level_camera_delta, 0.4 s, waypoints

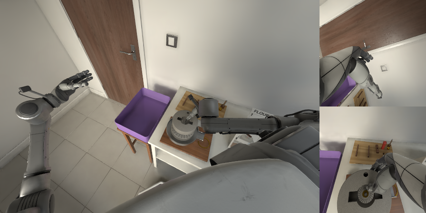R 187 625 410, -43 90 8, 72 29 63, 43, tips 14 23 134, 25 81 135, 7 84 135, -11 81 131. L -340 370 453, 90 -17 40, 34 -29 -90, 104, tips 9 10 133, 25 -112 135, 7 -113 135, -11 -113 131. Camera 815, 0 79 61, 100 0 0

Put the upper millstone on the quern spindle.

R499534499498500502485t502536487i498478495m499488497r500494499 L500500499500500500500
